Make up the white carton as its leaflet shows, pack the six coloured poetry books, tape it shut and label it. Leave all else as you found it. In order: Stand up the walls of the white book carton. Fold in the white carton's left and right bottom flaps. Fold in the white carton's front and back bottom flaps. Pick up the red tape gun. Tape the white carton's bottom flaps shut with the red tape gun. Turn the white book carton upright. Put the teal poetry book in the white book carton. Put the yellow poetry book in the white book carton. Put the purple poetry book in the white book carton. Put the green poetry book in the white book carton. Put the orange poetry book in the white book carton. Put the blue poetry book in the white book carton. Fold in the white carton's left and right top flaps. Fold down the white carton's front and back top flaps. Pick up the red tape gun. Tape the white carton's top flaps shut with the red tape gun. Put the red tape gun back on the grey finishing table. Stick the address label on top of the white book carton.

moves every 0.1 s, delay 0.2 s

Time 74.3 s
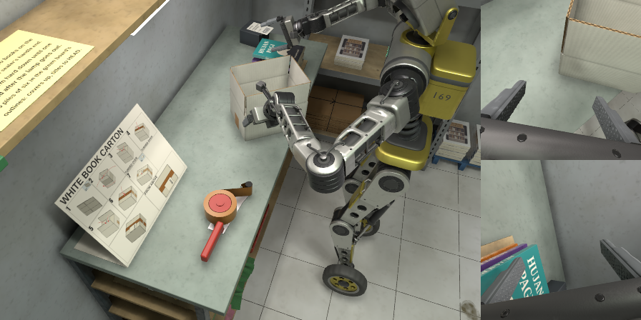C549 R528721617412542523459409511110e643676620 L515726493474581552593507535098e549676395

L503496499495521495500
L504496498495525495500
L502497498497517497500
hold
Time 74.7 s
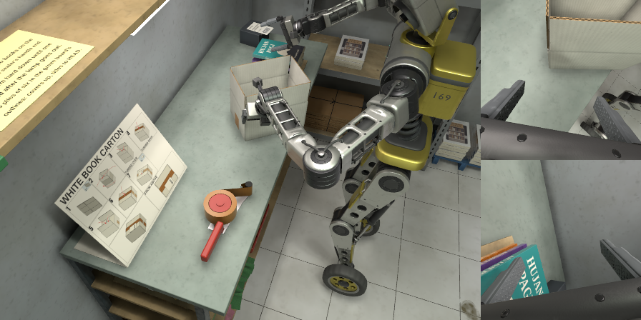C549 R528721617412542523459409511110e643676620 L516724492498586550600501502101e546675398

hold
hold
L500500500
hold
hold
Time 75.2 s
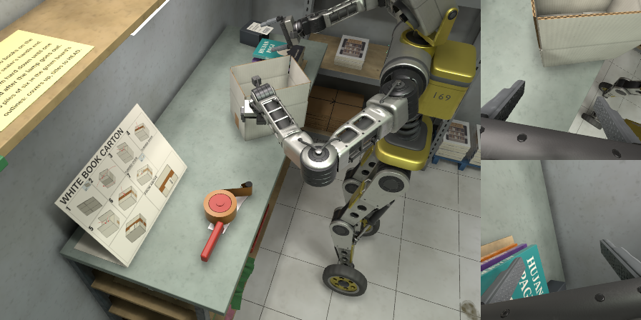C549 R528721617412542523459409511110e643676620 L517724492501587550600500497101e546675398

hold
B499500499
B491500490
B478500476
R503499501 L502499501 B470501467
R504498501500501501500 L503498501 B474501472
R500500500 B487500486
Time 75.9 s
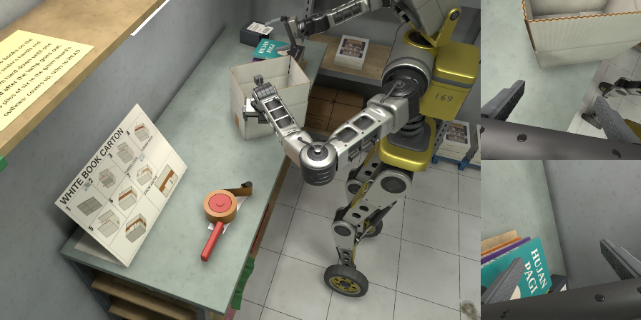C549 R535722619413542526459409512110e651676618 L520724494503587550600500494101e547675400

R495502499 L497502499
R496502500 L497502500500500499500
L500500500
hold
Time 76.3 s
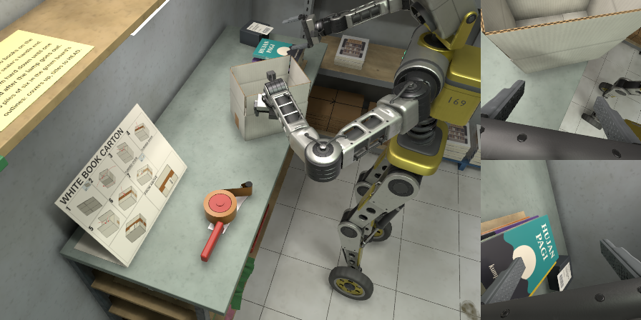C549 R549722621415542531461409515110e664676615 L527724497505587549599500489101e548675402

hold
hold
R501510502500501500500
R502519503500502499500
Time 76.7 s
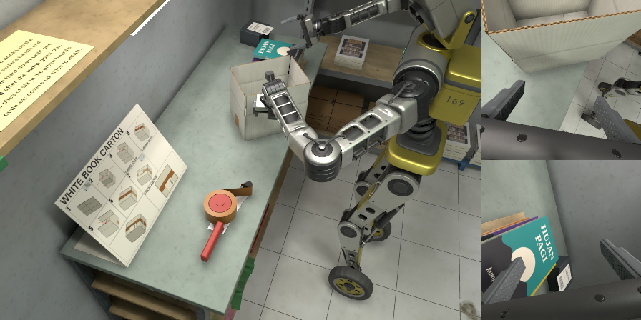C549 R549721621415542531461409514110e664676615 L527724497506587549599500489101e548675402

R501521502
R500517501
R500512500
R502507500
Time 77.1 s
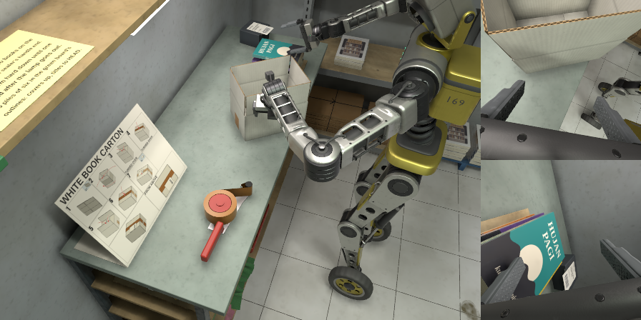C549 R550728622416543532460409515110e663679614 L527724497506587549599500489101e548675402

R510504496
R519504493
R523504492
R522503492
